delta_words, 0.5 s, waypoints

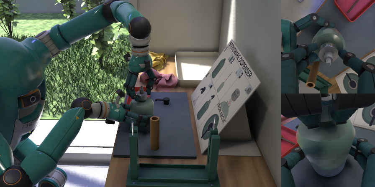R -9 583 984, 81 38 45, 49 0 -87, 78, tips 0 -50 145, 12 45 146, -12 46 147. L -7 500 988, 1 100 -1, 79 0 62, 42, tips 0 30 146, 12 -28 147, -12 -29 147. Base. Camera 651, -1 45 89, 100 2 0

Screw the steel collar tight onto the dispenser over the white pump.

R right 1 down 3 near 1 tipaway 0 close 15t500531496i500476497m500476497 L right 1 ccw 44 close 23t500493499i500510500m500508500 B500500500
